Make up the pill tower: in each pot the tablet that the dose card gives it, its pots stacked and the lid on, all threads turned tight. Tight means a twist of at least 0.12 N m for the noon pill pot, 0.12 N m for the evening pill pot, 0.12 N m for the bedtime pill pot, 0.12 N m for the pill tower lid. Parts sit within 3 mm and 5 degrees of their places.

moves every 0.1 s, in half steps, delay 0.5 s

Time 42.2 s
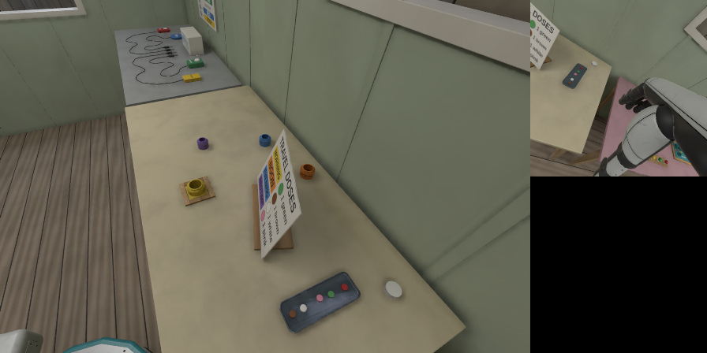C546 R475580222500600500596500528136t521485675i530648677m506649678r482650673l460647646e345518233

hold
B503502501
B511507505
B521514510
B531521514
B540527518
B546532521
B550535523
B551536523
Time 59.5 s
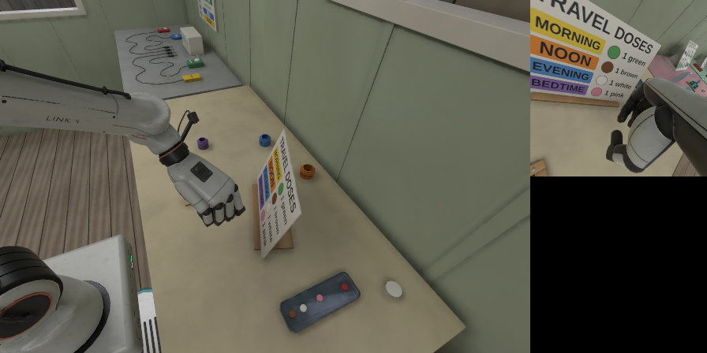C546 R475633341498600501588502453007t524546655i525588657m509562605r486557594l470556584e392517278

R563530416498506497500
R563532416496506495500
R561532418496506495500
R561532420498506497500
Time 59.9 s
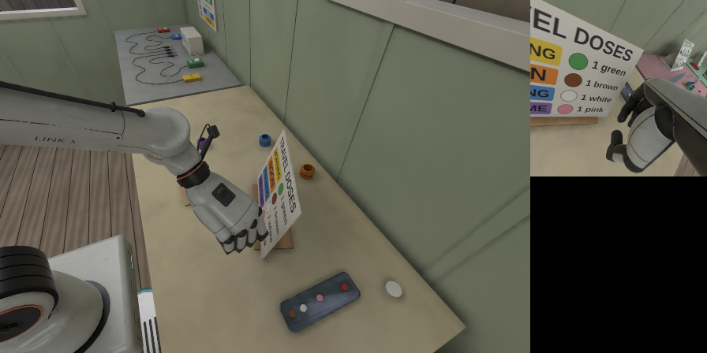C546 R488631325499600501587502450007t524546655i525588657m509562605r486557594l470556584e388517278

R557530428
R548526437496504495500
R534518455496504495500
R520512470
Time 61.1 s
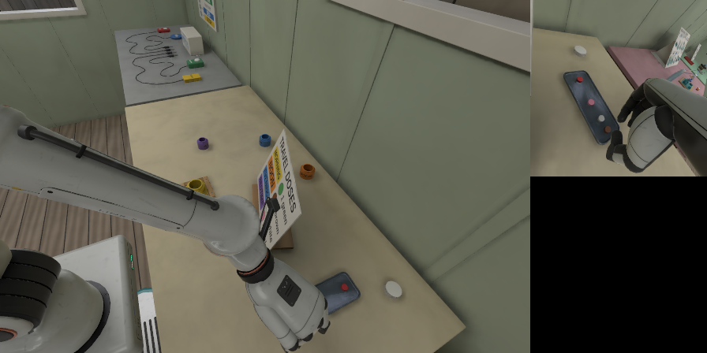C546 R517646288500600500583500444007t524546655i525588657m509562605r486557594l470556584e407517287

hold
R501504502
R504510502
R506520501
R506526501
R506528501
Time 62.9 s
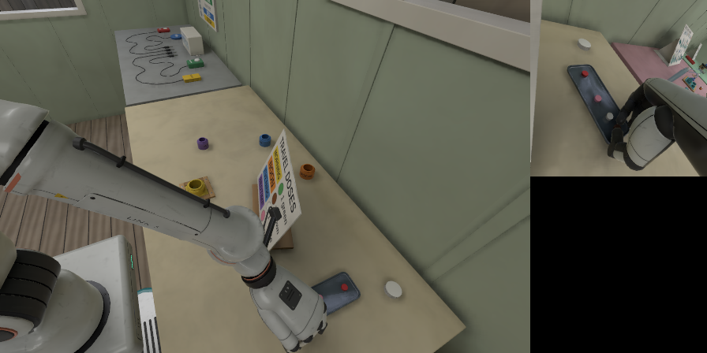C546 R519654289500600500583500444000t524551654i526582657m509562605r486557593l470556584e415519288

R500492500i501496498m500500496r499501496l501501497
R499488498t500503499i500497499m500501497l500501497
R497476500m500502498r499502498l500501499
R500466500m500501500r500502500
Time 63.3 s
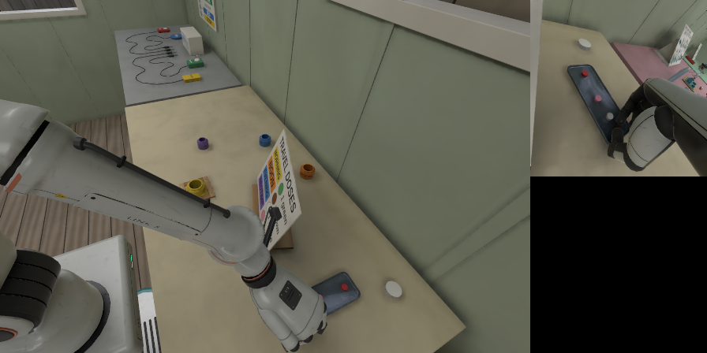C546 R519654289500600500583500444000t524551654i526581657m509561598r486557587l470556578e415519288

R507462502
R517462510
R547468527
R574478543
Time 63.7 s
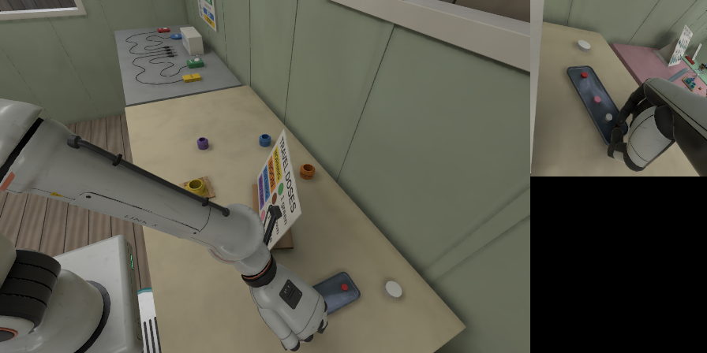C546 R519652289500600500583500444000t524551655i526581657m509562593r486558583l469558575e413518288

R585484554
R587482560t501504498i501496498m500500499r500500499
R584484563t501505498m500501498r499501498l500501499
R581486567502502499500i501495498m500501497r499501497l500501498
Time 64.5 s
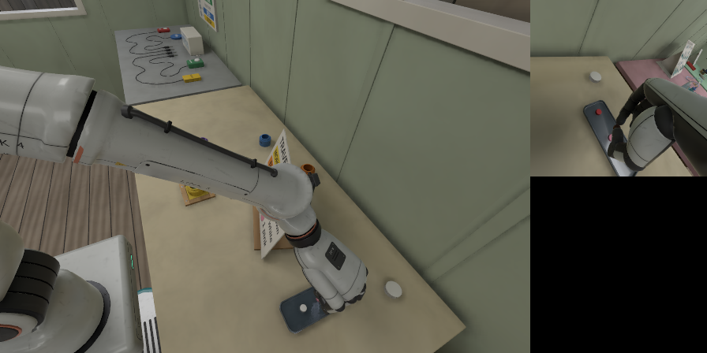C546 R540641303499600499583500444000t524551655i526581657m509563593r486559583l469558576e424521292

R543494595
R534494599
R518494601500502497500
R504496604
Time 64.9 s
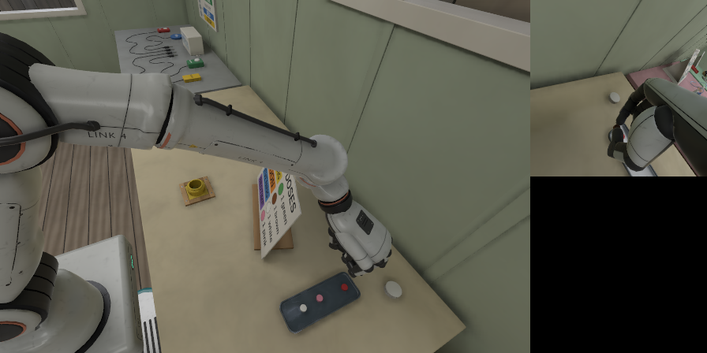C546 R558638322499600499582501443000t525551654i526581657m509564590r486561580l468559573e441531302

R493498605502502499500
R483498602
R472498600502502499500
R462500597
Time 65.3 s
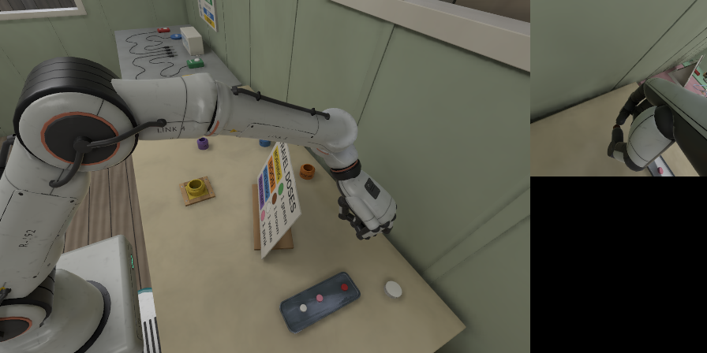C546 R566638344499600499581500441000t525551654i526581657m509564589r486561580l469559572e450540313

R453502594503502500500
R448502591503502500500
R443502587500502500500
R440504584500502500500
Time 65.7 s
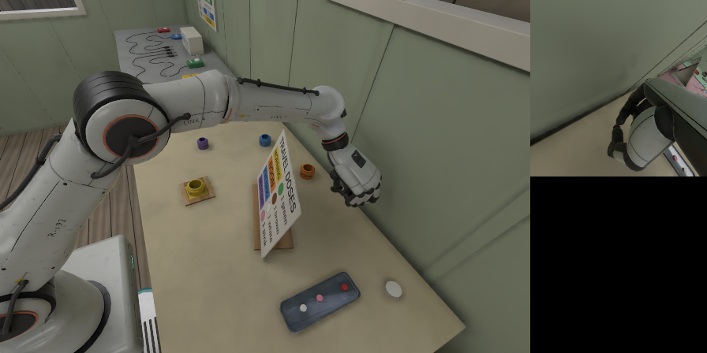C546 R563637364500600499580499440000t525551654i526581657m509564589r486561580l469559572e452546322

R445504573501502502500
R448506561501502502500
R462508543
R476508525
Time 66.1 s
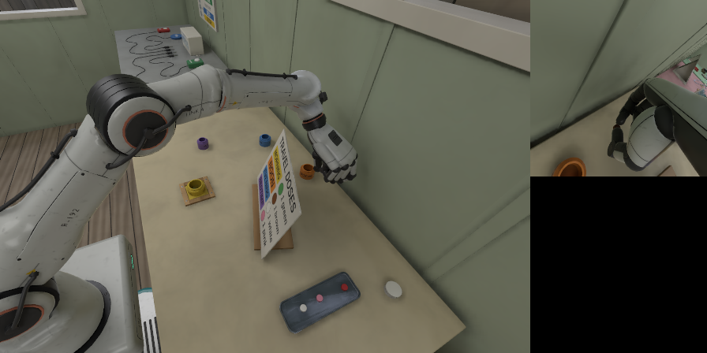C546 R551638388501600499579499438000t525551654i526581657m509564589r486561580l469559572e448553334

R488502511
hold
Rt501504499i501496498
Rt500503499i500497498m500500502r500500501l501500501
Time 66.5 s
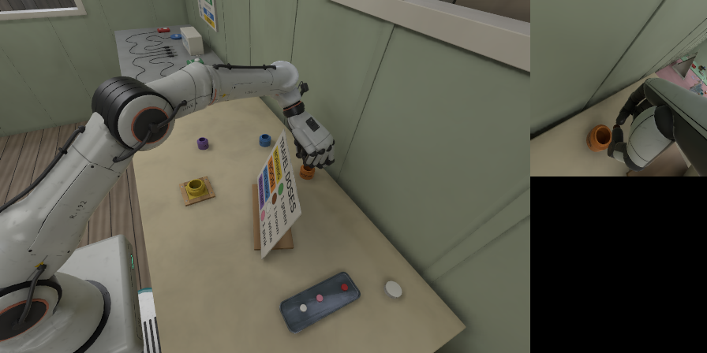C546 R540640402501600499578499437000t525551654i526581657m509564589r486561580l469559572e445557341

Rm500499503r500499502l501499502
Rm500499504r500499503l501499503
R499498496r500499503
R498496494
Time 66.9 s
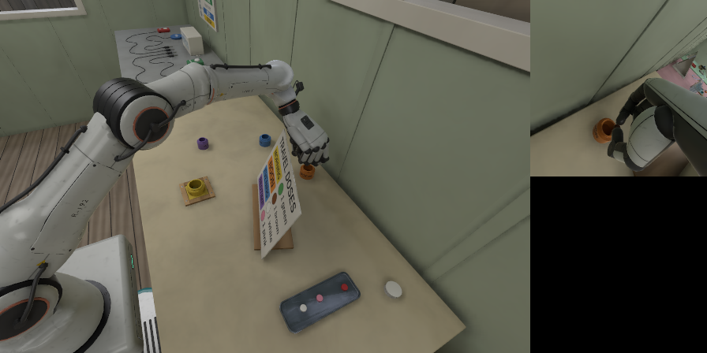C546 R539640404500600499578499437000t525551655i526581657m509564589r486561580l469559572e445557342

hold
Rm500500502l501500501
hold
hold
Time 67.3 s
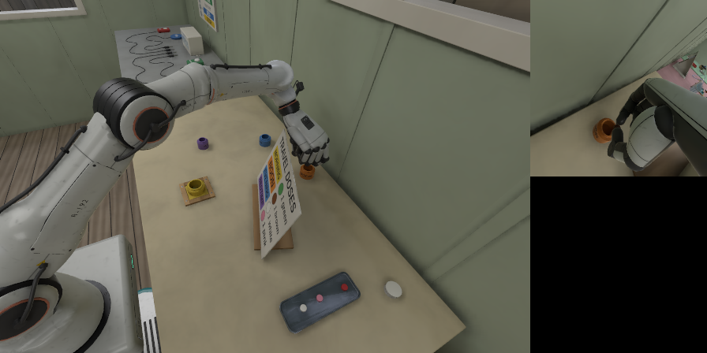C546 R539640404500600499578500437000t524551655i526581657m509563593r486560582l469558575e445557342

R503502498
R506506498
R510512500
R510518500
R509522498
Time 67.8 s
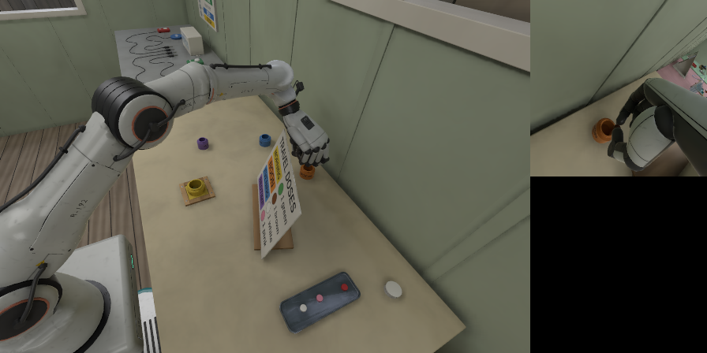C546 R539640403500600500578500437000t524551655i526581657m509562595r486559584l470558576e444557342

R506518498
R502514499
R499508498t500502499i500498499
Rt500501500i500499500
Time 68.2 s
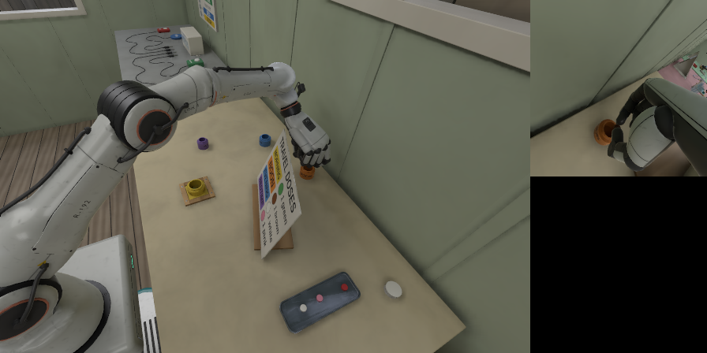C546 R541643404500600499578500437000t524551655i526581657m509563595r486559584l470558576e446560343

Rt500499500i500501500
R500498497t500498500
Rt500497500i500503500r500500501
Rt500496500i499505500m500499504r500499503l500499502
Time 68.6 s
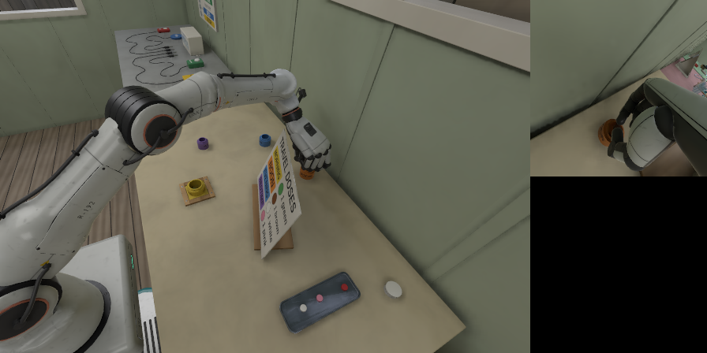C546 R541647404500600499578500437000t524551655i526581657m509563595r486559584l470558576e447561343

Rm500498506
Rm500498506r500500503l500499502
Rm499500503r500500503l500500502
Rm499500503r500500503l500500502
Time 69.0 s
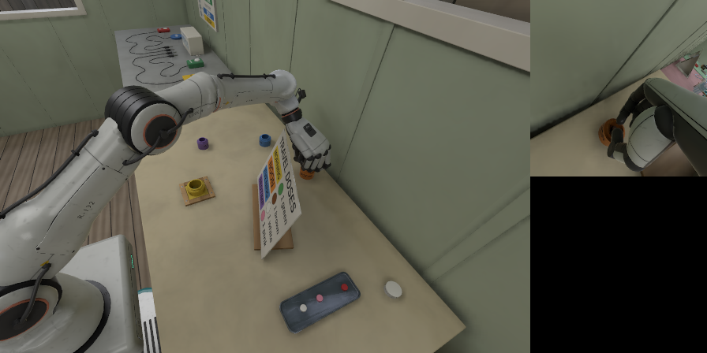C546 R542647404500600499578500437003t524549655i526583657m509563595r486559584l470558576e447561343

Rm500501503r500500503l500500502
Rr500500503l501500502
R498496497m500501502l501500502
R498490497r500499502l501500502
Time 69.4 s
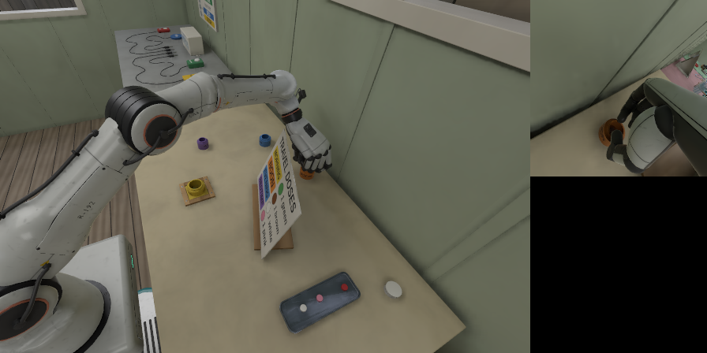C546 R542647404500600500578500437007t524546655i525587657m509560602r486559588l469557579e447561343

R496484495l500500502
R494478495r500499501l500499502
R488476494
Rr500500501l501499501
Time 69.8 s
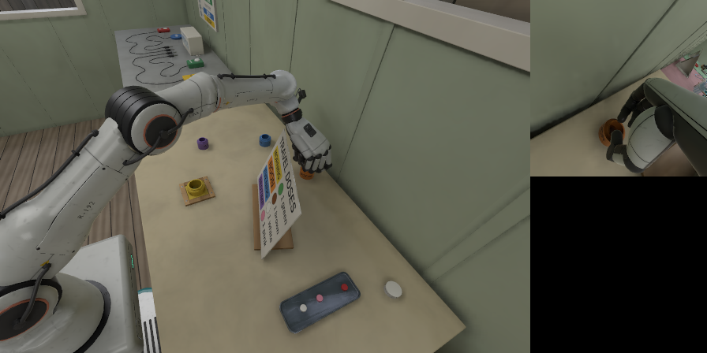C546 R541647404500600499578500437007t524546655i525587657m509561604r486558592l469557582e447561343

hold
R500498497
hold
hold
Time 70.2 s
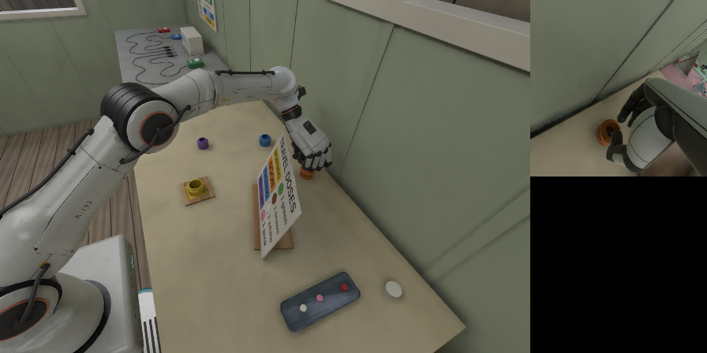C546 R540643403500600500578500437007t524546655i525587657m509561605r486557593l469556584e446559342

hold
R507496485
R516494468
R528488447500498500500
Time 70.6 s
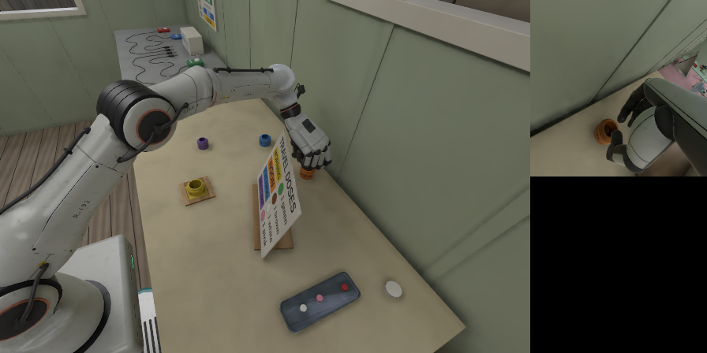C546 R540642403500600500578500437007t524546655i525587657m509561605r486557594l470555585e445558342

R536486431500496500500
R540482416503494500500
R538482407502494499500
R536480401500494500500
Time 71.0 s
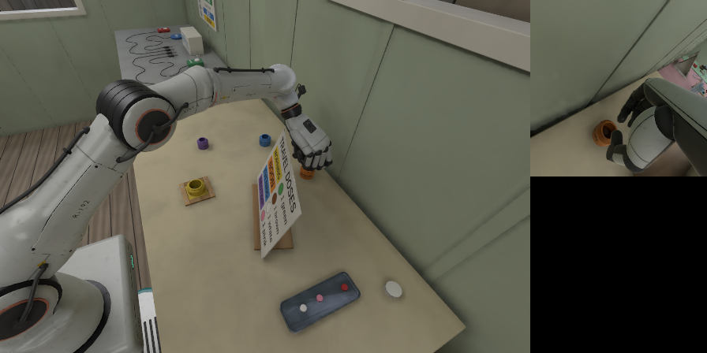C546 R541642401500600499578499437007t524546655i525587657m509561605r486557594l470555585e446558342

R531482400500494500500
R524482398499494498500
R516484397499496498500
R507484395499496498500
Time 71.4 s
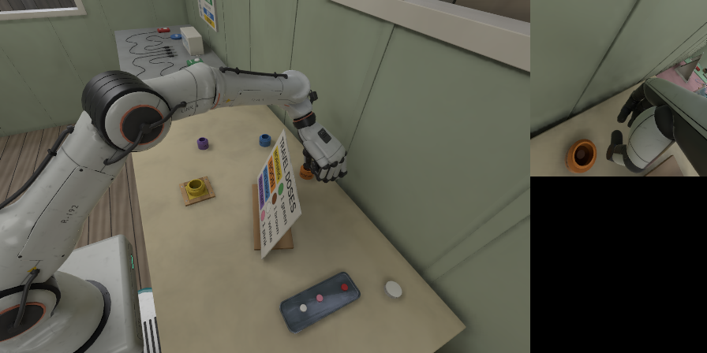C546 R551639383500600500580500440007t524546655i525587657m509561605r486557594l470555585e447548330

R500486393500494500500
R490486393500494500500
R484488397499494498500
R472488399499494498500
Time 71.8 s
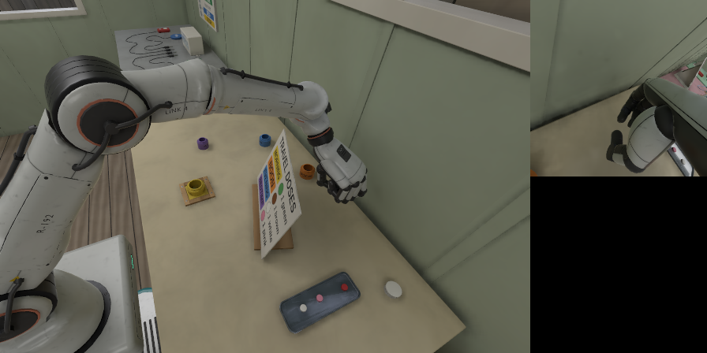C546 R556636361500600500583500444007t524546655i525587657m509561605r486557594l470555585e445539318

R464490400498494501500
R456492403498494501500
R450498405498494501500
R445514412500496500500
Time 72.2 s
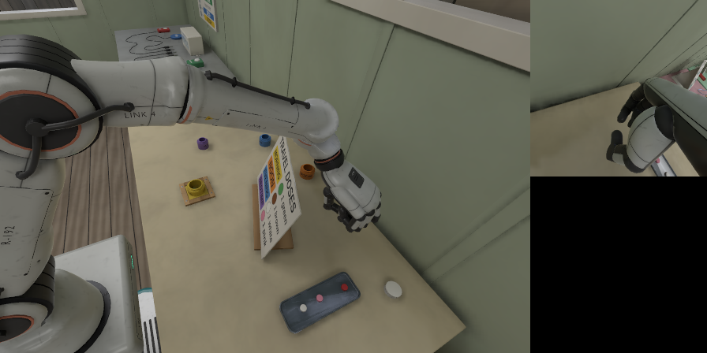C546 R555633338500600500586500449007t524546655i525587657m509561605r486557594l470555585e439530306

R441528420499496498500
R436538423497494500500
R435540429498494501500
R440536440
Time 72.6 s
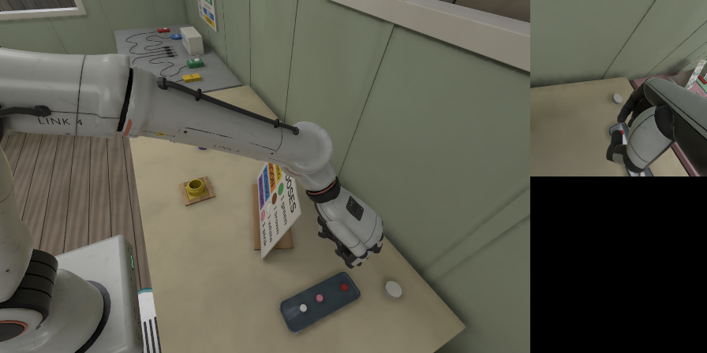C546 R546632317500600500588500453007t524546655i525587657m509561605r486557594l470555585e427523295

R448530449498498501500
R460522462
R472516476
R486508488498500501500
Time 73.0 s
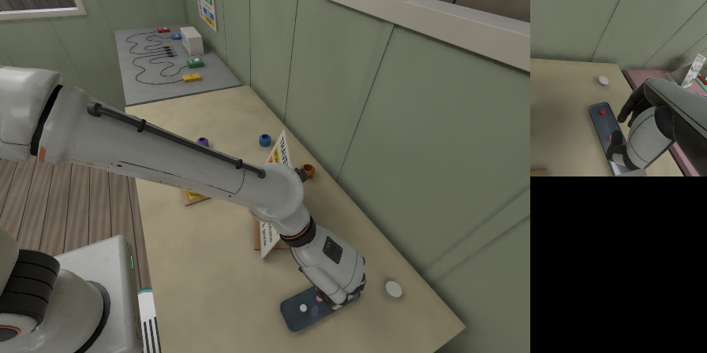C546 R533640300501600500591500458007t524546655i525587657m509561605r486557594l470555585e416519289

hold
R500498500
hold
hold
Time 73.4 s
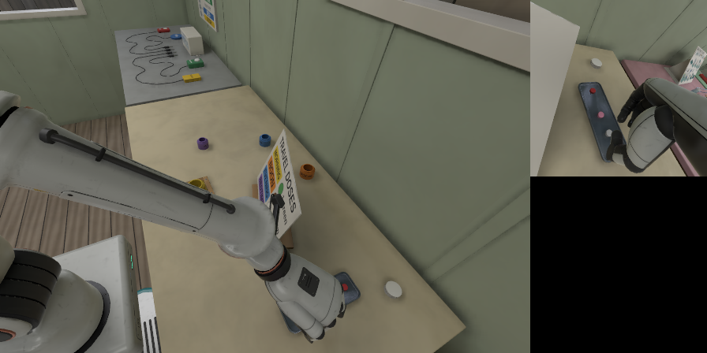C546 R524646291500600500591500459007t524546655i525587657m509561605r486557594l470555585e411518287

hold
R498500501
hold
hold
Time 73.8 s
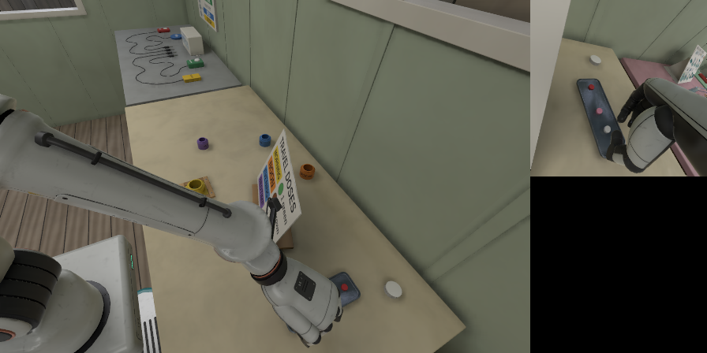C546 R524646291500600500591500459007t524546655i525587657m509561605r486557594l470555585e411518287

hold
R501504502
R504510502
R505518504
R508524504
R505528504
R503526500t500503500i500496500
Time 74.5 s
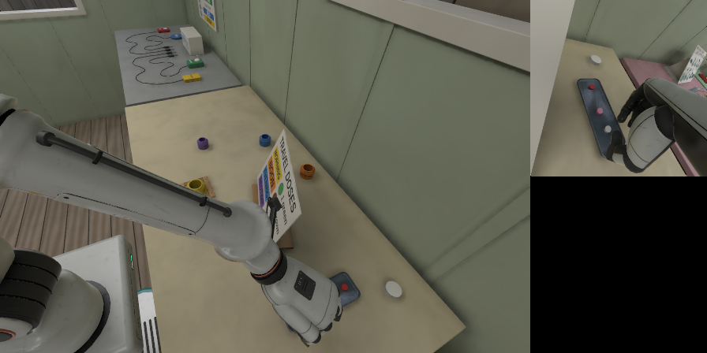C546 R524646291500600499591500459007t524546655i525587657m509561605r486557594l470555585e411518287

R500520500t500505500i501494500
R499512498
Rt500503500i501494499
Rt500498500i500499499
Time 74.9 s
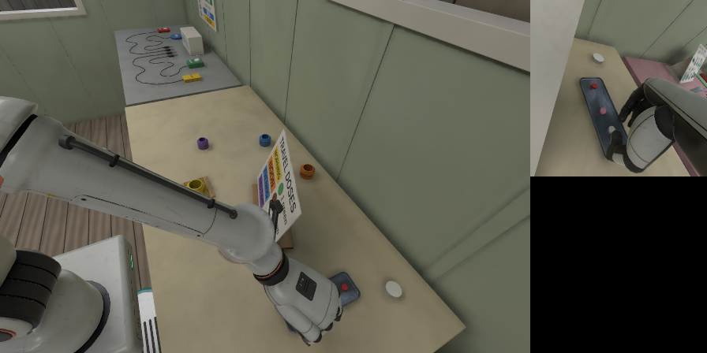C546 R525651292500600499591500459007t524546655i525587657m509561605r486557594l470555585e417519288

Rt500500499i500497498m500501500r500500499l500500499
Rt500502498i500497498m500500496r500500496l500501497
R500500500m500500495l501500496
Rt500503499i500497499m500500495r500500496l501501496
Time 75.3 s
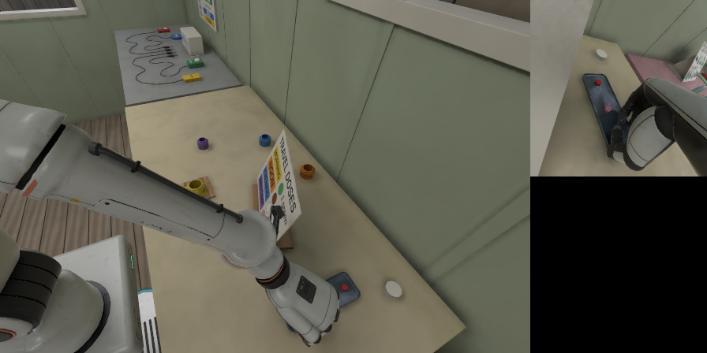C546 R525655292500600499591500459000t524550655i526582657m509561605r486557594l470555585e419519288

Rm500500496r500500496l500501496
R497498500m500500496r500501496
R497496500t501503499m500501497l500501498
R500492500t501504499i501496499r499502498
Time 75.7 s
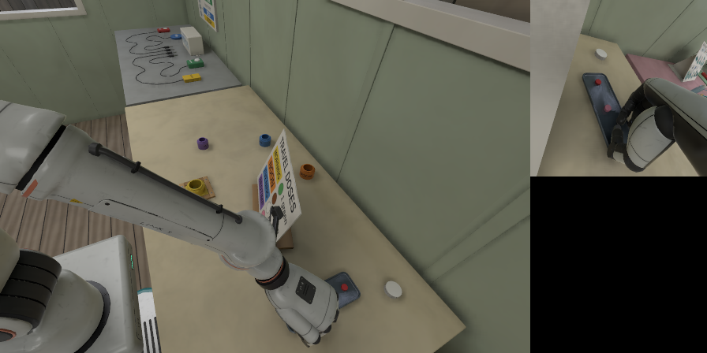C546 R525655292500600500591500459000t524550654i526581656m509562602r486557591l470556583e419520288

R500486500
R498478501t501505498i501495498m500500497r499501497l500500498
R494468502t501506497i501494497m500501496r500501496l500501497
R479456515500496500500
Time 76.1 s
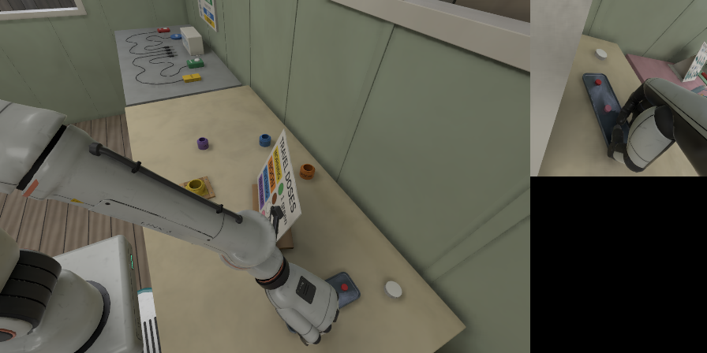C546 R525654292500600499591500459000t524550654i526581656m509562597r486558586l470557578e419519288

R459446532500492500500t501507497m500501497r500501497l500501497
R441432551500490500500
R426420565501488502500
R421412575501484502500m500500499r500501499
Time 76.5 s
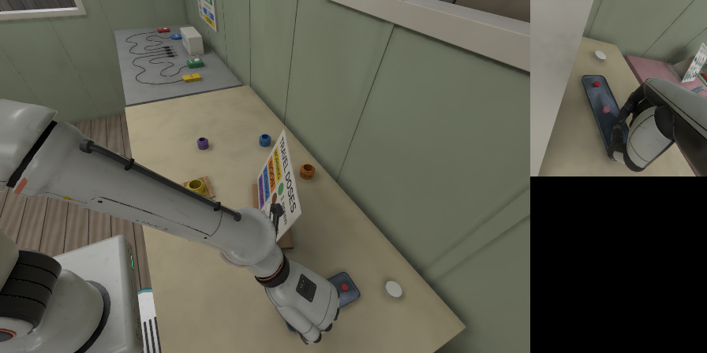C546 R525651293500600499591500459000t524550654i526580657m509563594r486559584l469558576e415519288

R425416577501482504500
R428422581502482506500
R428434588502482506500
R428464598501480504500
